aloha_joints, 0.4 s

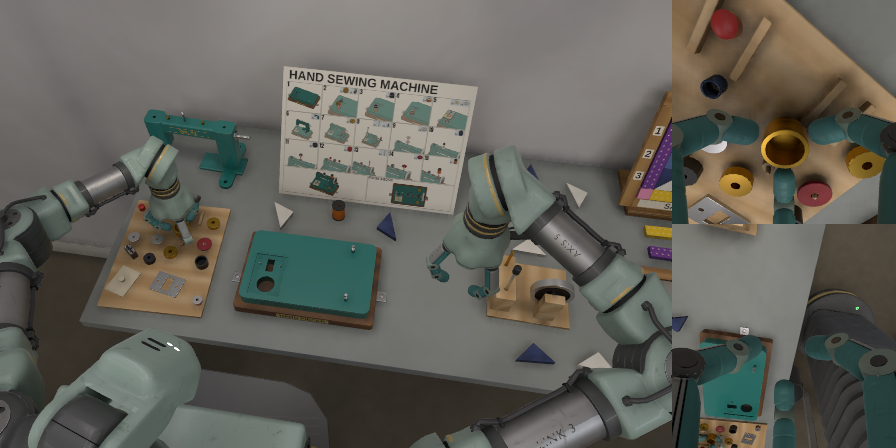R joints 114 62 -93 114 -118 128 28, 411 -328 290, 0 0 -100, -94 34 0, 41, tips 0 -29 147, 24 14 146, -24 14 146. L joints 75 34 -86 71 -131 98 -14, 589 257 18, 0 1 -100, 93 -37 -1, 43, tips 0 29 133, 26 -14 132, -25 -15 132. Torso joints 409. Base. Camera -35 -185 1047, 56 8 -83, 15 -99 1
[1.308, 0.597, -1.500, 1.240, -2.286, 1.719, -0.251, 0.30, 0.000, 0.029, 0.133, 0.026, -0.014, 0.132, -0.025, -0.015, 0.132, 1.982, 1.087, -1.615, 1.990, -2.065, 2.230, 0.487, 0.29, 0.000, -0.029, 0.147, 0.024, 0.014, 0.146, -0.024, 0.014, 0.146, 0.409, 0.000, 0.000, 0.000]

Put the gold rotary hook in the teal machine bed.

[1.308, 0.597, -1.500, 1.240, -2.286, 1.719, -0.251, 0.21, 0.000, 0.024, 0.132, 0.018, -0.010, 0.131, -0.018, -0.010, 0.131, 1.982, 1.087, -1.615, 1.990, -2.065, 2.230, 0.487, 0.29, 0.000, -0.028, 0.146, 0.025, 0.015, 0.147, -0.025, 0.015, 0.147, 0.409, 0.000, 0.000, 0.000]
